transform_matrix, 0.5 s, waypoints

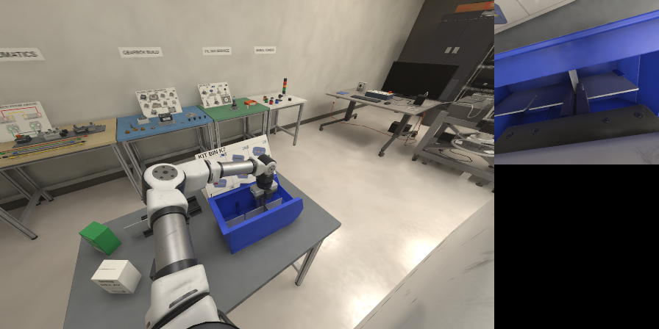R 663 -343 89, -1 0 -100, 0 -100 0, 2. Base. Head -28 36. Camera 247 -41 685, 71 -38 -59, -47 -88 0
matrix: 1.000 -0.003 -0.008 0.663 -0.003 -1.000 0.005 -0.343 -0.008 -0.005 -1.000 0.089; gripper: 0.002
base: 0.000 0.000 0.000
head: -0.489 0.629

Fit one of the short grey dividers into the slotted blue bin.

matrix: 1.000 -0.005 -0.008 0.662 -0.005 -1.000 0.007 -0.342 -0.008 -0.007 -1.000 0.077; gripper: 0.030
